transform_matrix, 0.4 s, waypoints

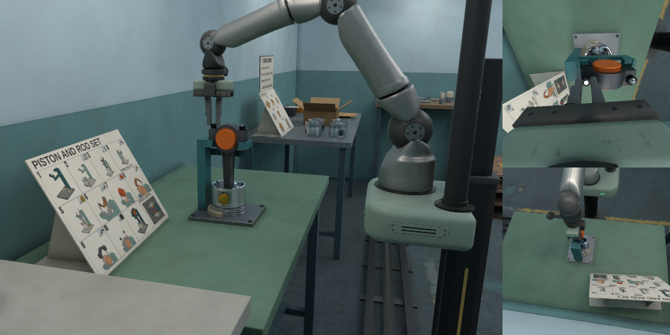R 596 12 1068, 0 1 -100, -100 -7 0, 16. Camera 128 1315 1269, 25 -94 -24, -96 -26 1
matrix: 0.066 -0.998 -0.002 0.596 -0.998 -0.066 0.009 0.012 -0.009 0.002 -1.000 1.068; gripper: 0.016

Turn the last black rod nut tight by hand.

matrix: -0.761 -0.649 0.009 0.597 -0.649 0.761 0.004 0.012 -0.009 -0.003 -1.000 1.067; gripper: 0.000
